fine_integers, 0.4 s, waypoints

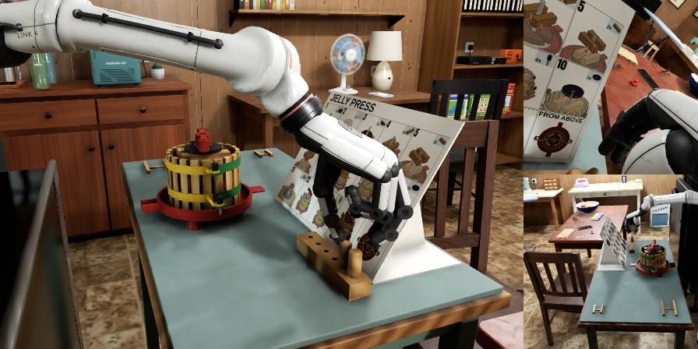R 767 -504 123, 4 -3 -100, 80 -59 5, 33, tips 21 39 177, 34 93 178, 9 94 178, -14 57 94, -31 56 84. Base. Camera 354 -974 414, 44 84 -31, 89 -46 0
76717,-50387,12260,27609,13978,374,3296,2144,3912,17669,3353,9317,17807,884,9359,17786,-1378,5672,9410,-3058,5590,8441,0,0,0

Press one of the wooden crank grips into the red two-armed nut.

76660,-50332,8332,27616,13976,372,3319,2081,3931,17641,3406,9317,17774,882,9415,17816,-1380,5676,9428,-3030,5578,8469,-12,-4,1
